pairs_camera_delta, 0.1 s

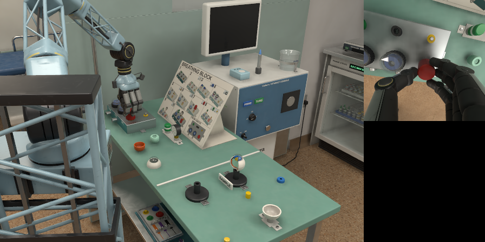R -248 -54 1658, 4 91 41, 62 30 -72, 37, tips 0 -27 176, 30 20 176, 0 34 179, -30 17 176. Base. Camera 790, 0 -89 -45

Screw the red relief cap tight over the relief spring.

position x=+1 y=-1 z=+4 rotation rx=+0.3 ry=+23.3 rz=+11.6 grip=-15 thumb thumb_x=+0 thumb_y=+12 thumb_z=-4 index index_x=+0 index_y=-2 index_z=-1 middle middle_x=+0 middle_y=-24 middle_z=-7 ring ring_x=+0 ring_y=+0 ring_z=+0 | base forward=+0 left=+0 turn_left=+0.0
